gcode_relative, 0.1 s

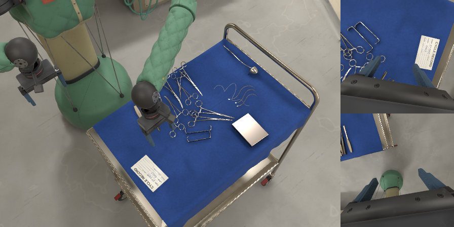R 637 -281 1097, 0 0 -100, 0 -100 0, 110. L 949 -40 946, 28 2 -96, 7 -100 -1, 86. Camera 1429 -300 2029, -42 27 -86, 61 79 -5

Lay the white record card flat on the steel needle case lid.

T1 G91 G1 X0.0 Y0.1 Z0.0
T2 G91 G1 X8.8 Y-20.2 Z-6.0 A0.0 B-0.6 C0.4 S86.0
